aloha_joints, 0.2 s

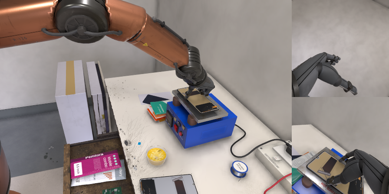R joints 114 53 38 63 6 17 -22, 62 -827 164, 35 3 -94, 9 -100 0, 40, tips 13 1 105, 12 69 105, 5 38 54, -9 36 48. L joints 29 64 37 132 -26 -89 27, 508 12 351, 63 -78 4, -75 -62 -24, 81, tips 13 10 103, 18 -89 104, 3 -89 105, -11 -90 102. Torso joints 193. Camera -519 -466 591, 79 -24 -56, -28 -96 2
[0.507, 1.119, 0.650, 2.309, -0.449, -1.557, 0.465, 1.00, 0.013, 0.010, 0.103, 0.018, -0.089, 0.104, 0.003, -0.089, 0.105, -0.011, -0.090, 0.102, 1.994, 0.931, 0.663, 1.107, 0.113, 0.296, -0.382, 0.49, 0.013, 0.001, 0.105, 0.012, 0.069, 0.105, 0.005, 0.038, 0.054, -0.009, 0.036, 0.048, 0.193]

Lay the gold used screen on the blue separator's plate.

[0.507, 1.119, 0.650, 2.309, -0.449, -1.557, 0.465, 1.00, 0.013, 0.010, 0.103, 0.018, -0.089, 0.104, 0.003, -0.089, 0.105, -0.011, -0.090, 0.102, 1.991, 0.942, 0.663, 1.101, 0.112, 0.292, -0.385, 0.30, 0.013, 0.020, 0.105, 0.014, 0.052, 0.103, 0.005, 0.038, 0.053, -0.009, 0.036, 0.048, 0.193]
